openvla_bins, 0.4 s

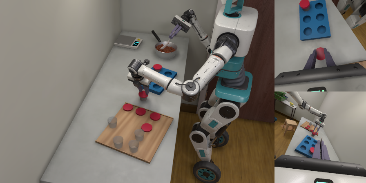R 224 -362 1825, -54 69 -48, -81 -58 7, 3. L 40 -3 1636, 20 47 86, 87 32 -38, 33. Base. Camera 1091, 1 -78 -63

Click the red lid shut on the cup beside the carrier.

128 128 128 128 128 128 0 129 119 121 128 128 128 65 128 128 128
